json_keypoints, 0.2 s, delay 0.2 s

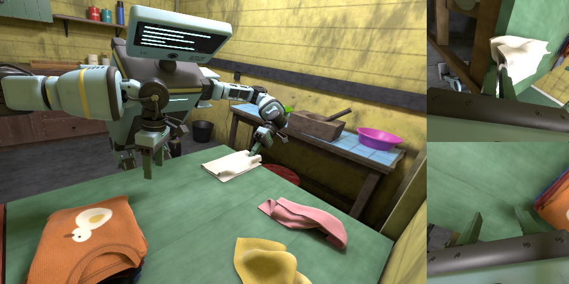R 470 -213 881, 1 0 -100, 64 -77 0, 61. L 461 256 796, 4 -71 -71, 4 -70 71, 7. Base. Camera 934 -439 1203, -66 63 -41, 65 75 12
{"right": {"points": [469.2, -212.6, 1000.7, 444.2, -181.4, 880.6, 495.8, -243.6, 880.9]}, "left": {"points": [456.2, 341.4, 880.7, 461.8, 247.1, 805.5, 460.7, 265.8, 786.7]}, "base": [0.0, 0.0, 0.000]}

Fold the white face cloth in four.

{"left": {"points": [458.0, 324.4, 916.7, 461.3, 240.8, 829.7, 460.6, 261.2, 813.9]}, "base": [0.1, -0.1, 0.000]}
